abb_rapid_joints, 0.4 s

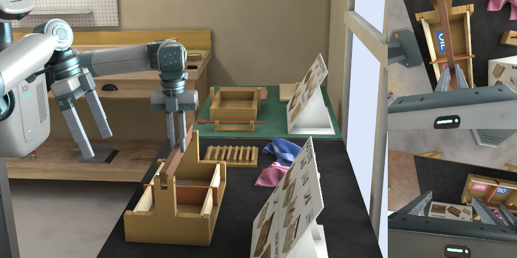R joints 115 75 -78 128 -78 103 -126, 461 -401 1145, 31 0 -95, 0 100 0, 128. L joints 96 3 -83 84 94 -97 -11, 594 -94 1021, 3 0 -100, 100 -3 3, 17. Torso joints 668. Base. Camera 865 -1544 1559, -14 94 -31, 99 14 -3
T_ROB_R: MoveAbsJ [114.6,75.0,-78.5,127.7,-77.6,103.1,-125.7], vmax, fine, tool0;
T_ROB_R: g_MoveTo 128.0;
T_ROB_L: MoveAbsJ [96.3,3.3,-83.3,83.6,93.6,-97.4,-10.8], vmax, fine, tool0;
T_ROB_L: g_MoveTo 17.4;
Set_torso [667.9];
Set_base [0.0,0.0,0.0];

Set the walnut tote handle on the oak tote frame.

T_ROB_L: MoveAbsJ [94.5,3.2,-83.8,82.6,93.2,-96.9,-11.7], vmax, fine, tool0;
T_ROB_L: g_MoveTo 0.0;
